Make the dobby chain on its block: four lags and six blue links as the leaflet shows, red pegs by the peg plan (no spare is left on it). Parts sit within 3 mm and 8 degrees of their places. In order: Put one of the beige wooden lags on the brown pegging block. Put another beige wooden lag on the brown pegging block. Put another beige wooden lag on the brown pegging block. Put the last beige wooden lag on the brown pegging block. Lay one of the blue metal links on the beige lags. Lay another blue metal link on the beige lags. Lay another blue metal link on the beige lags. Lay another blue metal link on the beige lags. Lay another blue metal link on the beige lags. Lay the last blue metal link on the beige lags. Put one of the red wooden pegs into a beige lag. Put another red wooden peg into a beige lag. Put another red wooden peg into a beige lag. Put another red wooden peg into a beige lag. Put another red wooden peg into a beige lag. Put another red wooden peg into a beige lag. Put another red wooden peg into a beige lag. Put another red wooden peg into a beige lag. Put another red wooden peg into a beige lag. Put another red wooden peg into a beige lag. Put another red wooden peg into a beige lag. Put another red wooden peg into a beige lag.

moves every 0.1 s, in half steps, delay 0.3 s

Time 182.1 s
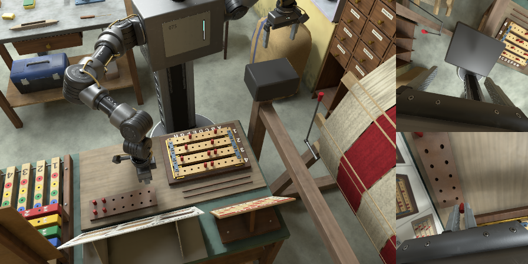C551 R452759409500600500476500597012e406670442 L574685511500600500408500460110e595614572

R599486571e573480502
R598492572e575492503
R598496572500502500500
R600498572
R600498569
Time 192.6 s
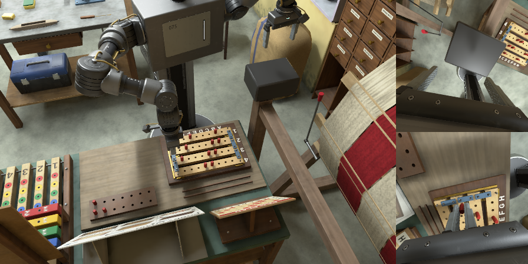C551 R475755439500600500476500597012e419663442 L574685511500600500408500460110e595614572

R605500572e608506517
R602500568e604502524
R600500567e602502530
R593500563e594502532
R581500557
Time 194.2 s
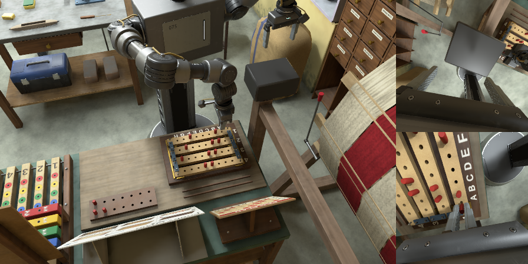C551 R520761470500600500477500597012e466669454 L574685511500600500408500460110e595614572

R501512498
R501522498
R500526500
R500524500
R500518500
R500510500
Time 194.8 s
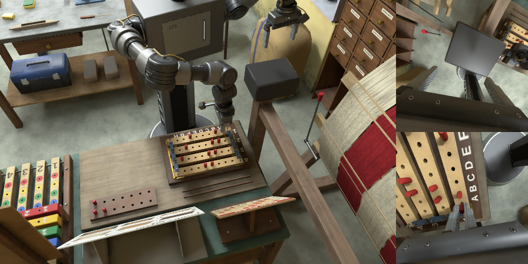C551 R520765470500600500477500597012e467671454 L574685511500600500408500460110e595614572

hold
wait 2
R499502502500500500515
R499502502500500500513
hold
hold
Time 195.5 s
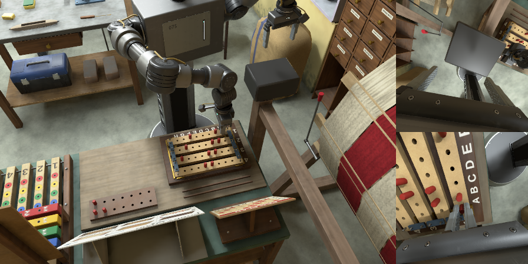C551 R520767470500600500477500597012e467673453 L574685511500600500408500460110e595614572

R500496500
R500488500
R500478500
R500470500
R494468495
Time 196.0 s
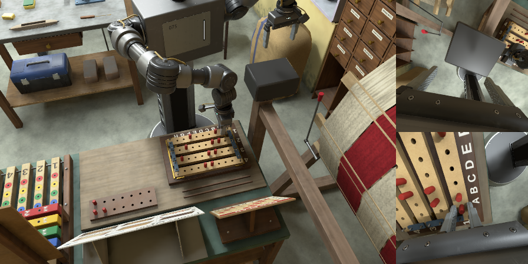C551 R520766470500600500477500597025e467673453 L574685511500600500408500460110e595614572

R482468486e478470495
R463476472
R439488453
R419500438
R410504429
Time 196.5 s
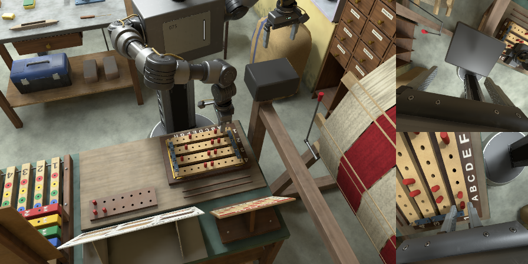C551 R519760468500600500477500597025e463667452 L574685511500600500408500460110e595615572

R409504428e404496469
R407504428e403492475
R406502429
R407502428
R407504428
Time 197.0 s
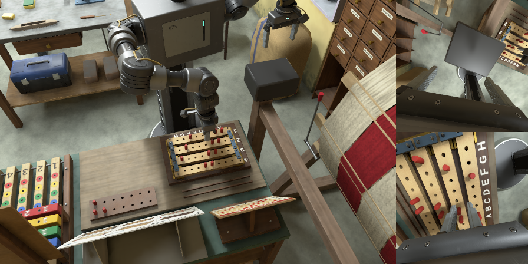C551 R499760453500600500477500597025e441666444 L574685511500600500408500460110e595614572

R407504428
R407504428500500500500e418500498
R409504428e420500502
R409504428e428502504
R406506429e432506506
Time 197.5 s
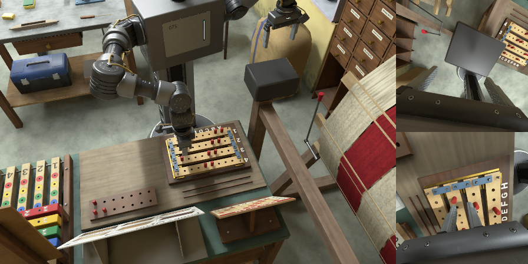C551 R476760435500600500477500597025e419667442 L574685511500600500408500460110e595614572

R407506428e440504507
R407506428
R409504428
R408504430
R406506429
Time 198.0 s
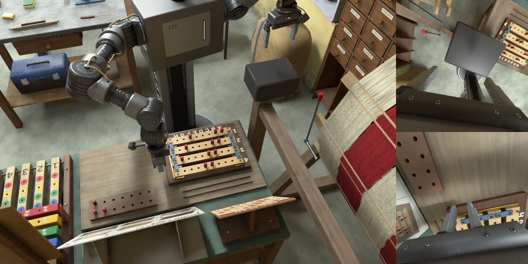C551 R454762417500600500477500597025e403668443 L574685511500600500408500460110e595615572

R407506428
R409506428500498500500
R410506429
R417504435
R425504441e511528492
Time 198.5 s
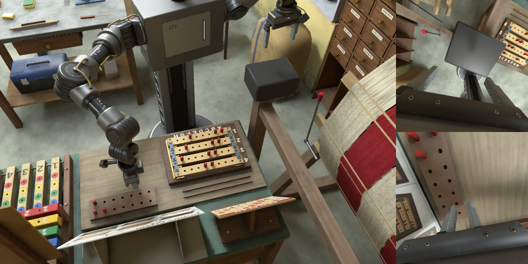C551 R431763399500600501477500597025e395671444 L574685511500600500408500460110e595615572

R436502449e516534490
R447504459e521530490
R462506469e520518492
R474510480
R488510489
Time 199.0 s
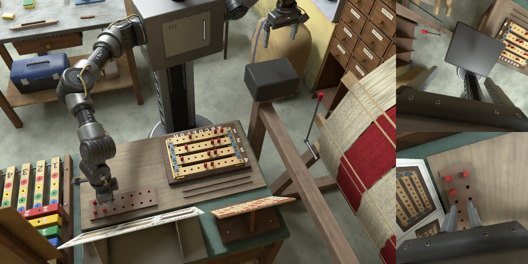C551 R413764385501600501476499597025e398677442 L574685511500600500408500460110e595614572

R496506495
hold
hold
hold
hold
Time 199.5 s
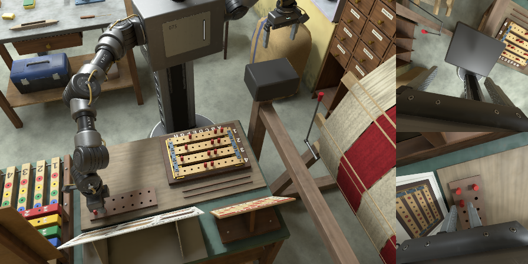C551 R408766381500600501476500597025e401680441 L574685511500600500408500460110e595614572

R500506500
R500514500
R500524500
R500528500e502526496
R500524500e504526497
R500516500
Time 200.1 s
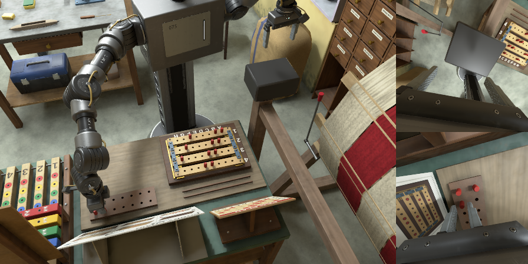C551 R408768381500600500476500597025e401681441 L574685511500600500408500460110e595614572

hold
R500502500
hold
R500500500500500500482
hold
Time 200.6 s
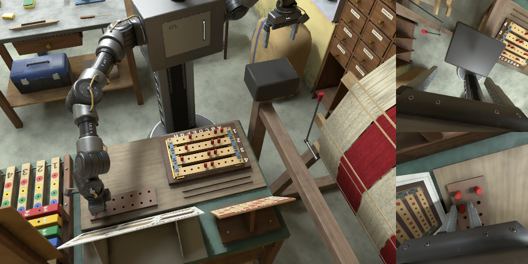C551 R408772381500600500476500597025e402685441 L574685511500600500408500460110e595614572

hold
hold
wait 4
R500482500
R502466501
R512458506
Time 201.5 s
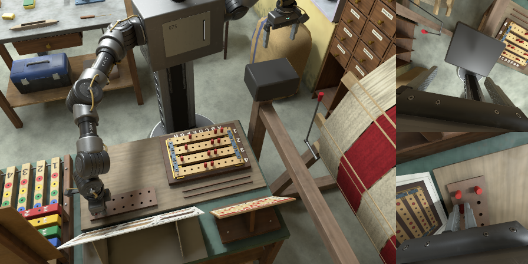C551 R408772381500600500476500597012e402685441 L574685511500600500408500460110e595614572

R529464513
R557474525
R583484536
R601488540
R608488544500500500500
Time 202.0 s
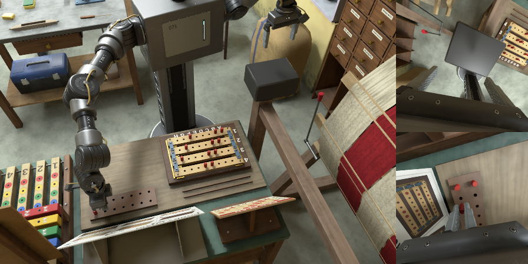C551 R414764383500600500476500597012e400679441 L574685511500600500408500460110e595614572

R610488545
R610488548e539480495
R609488547e549472496
R611486546e555472497
R610488545e560482497
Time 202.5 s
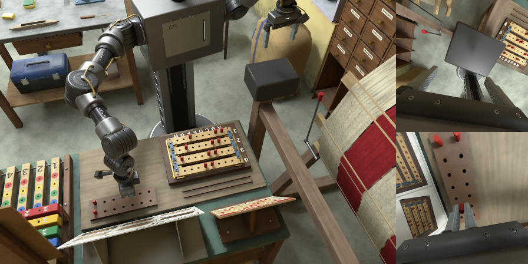C551 R439762394500600500476500597012e404676441 L574685511500600500408500460110e595614572

R608488544e565478500
R607490546e572482501
R607488546
R610488545500502500500
R610488545
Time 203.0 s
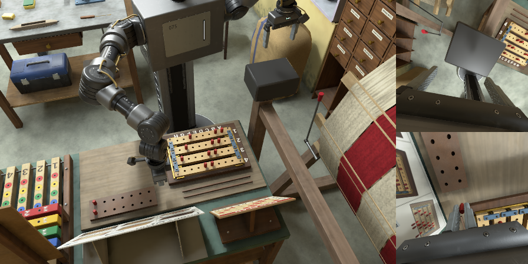C551 R465759405500600500476500597012e419670441 L574685511500600500408500460110e595614572

R611490546e591488515
R611490546e595482521
R610490545e595486526
R608492544e594500528
R606498543e592508531
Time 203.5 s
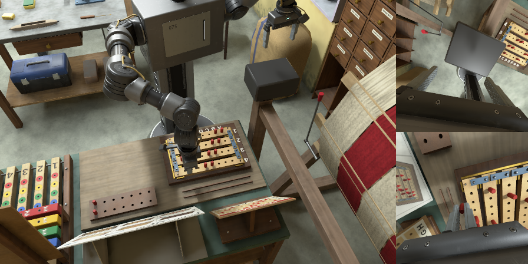C551 R492756416500600500477500597012e440668444 L574685511500600500408500460110e595614572

R602504541e594516535
R594512539e588516538
R583516536
R566516529
R552516522
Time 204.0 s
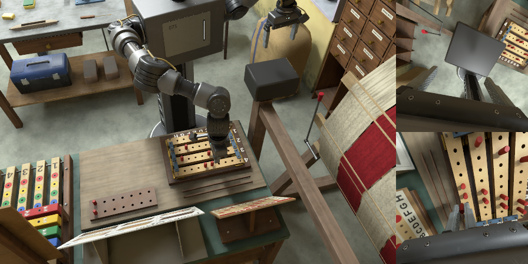C551 R519757428499600500477500597012e463670452 L574685511500600500408500460110e595614572

R536516514
R522516509
R512510504
hold
hold
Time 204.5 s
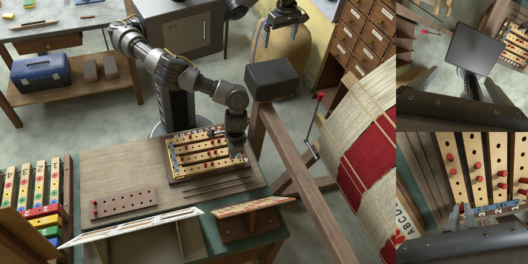C551 R529760432500600500477500597012e475674459 L574685511500600500408500460110e595614572

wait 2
R500508500
R500516500
R500524500
R500526500
R500524500
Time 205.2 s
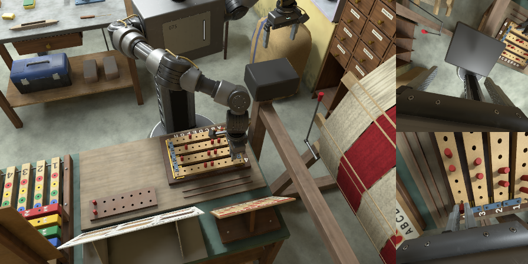C551 R530762432500600500477500597012e476676459 L574685511500600500408500460110e595614572

R500520500
R500510500
hold
hold
hold
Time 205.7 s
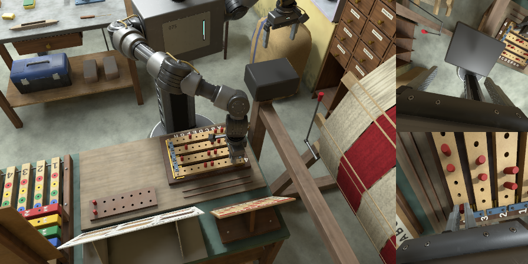C551 R529767432500600500477500597012e476679459 L574685511500600500408500460110e595614572

R500504500500500500515
R500504500500500500513
hold
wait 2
R500498500
R500494500
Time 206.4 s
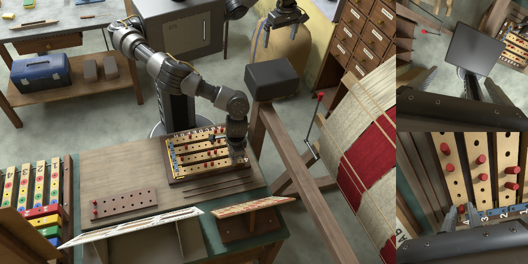C551 R529767432500600500477500597025e476679458 L574685511500600500408500460110e595615572

R500488500
R500478500
R500470500
R492458503
R479448510
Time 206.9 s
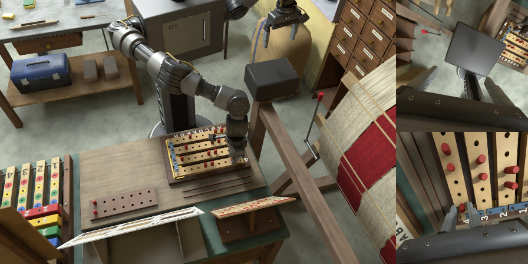C551 R530764432500600500477500597025e476678459 L574685511500600500408500460110e595614572

R459436515
R437432522e421424471
R421428527502500501540e406418472
R415428530502500501540e406416481
R417428531502500501540e408422491
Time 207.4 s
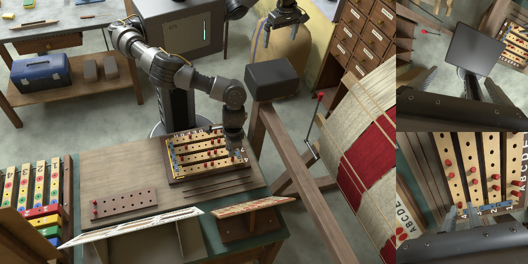C551 R523752435500600499477501597025e466667454 L574685511500600500408500460110e595614572

R419430531502500501540e412430496
R426436530502500501540e420444499
R434442524502500501527e428450504
R444452521e443452511
R453460517e454454515
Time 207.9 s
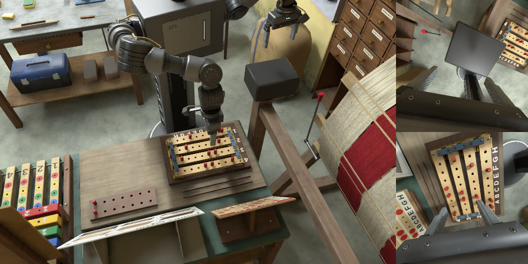C551 R502734442500600499477501597090e444649451 L574685511500600500408500460110e595614572

R466470514e464466513
R473478509
R483486507
hold
R497498501
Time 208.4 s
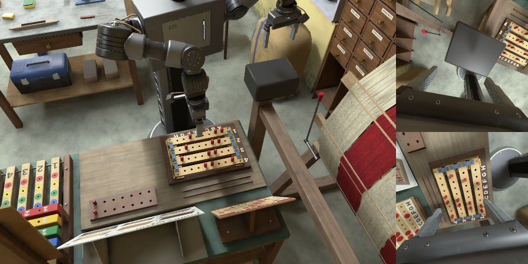C551 R493726445500600500477500597096e433640454 L574685511500600500408500460110e595615572

hold
hold
hold
hold
hold
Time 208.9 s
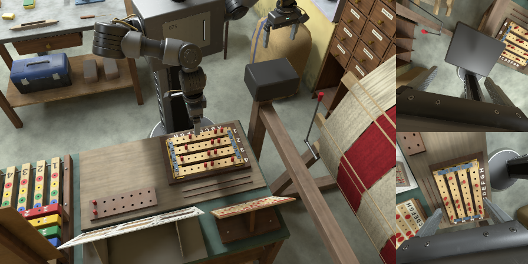C551 R492725446500600500477500597096e432639454 L574685511500600500408500460110e595614572

hold
hold
hold
hold
hold
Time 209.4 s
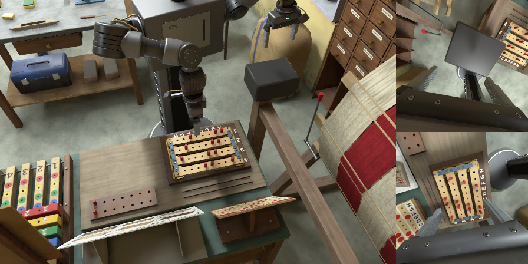C551 R492726446500600500477500597096e432639454 L574685511500600500408500460110e595614572

done
